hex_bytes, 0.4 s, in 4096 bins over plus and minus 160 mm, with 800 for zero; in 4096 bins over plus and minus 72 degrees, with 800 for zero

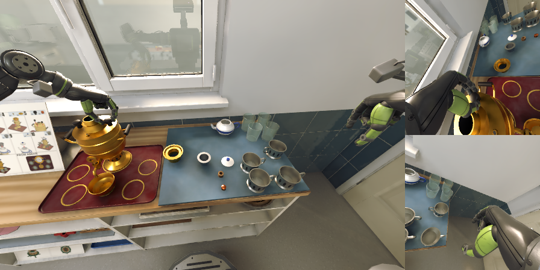R 407 241 278, 1 100 -1, 39 0 92, 38, tips 15 10 124, 15 84 125, 6 43 74, -10 40 66, -22 39 60. L -351 299 416, -1 100 0, -73 0 -68, 19, tips 16 -30 124, 24 -63 125, 6 -64 125, -10 -42 56, -22 -41 51. Base. Head -6 42. Camera 544, 0 67 74, 100 0 0

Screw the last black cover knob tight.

8008008008008008009A58008008008008008008008008008008008008008008007F57F87FB80080666DBD780785980B8087B88088007BA80B80480F802800800800800800800800800
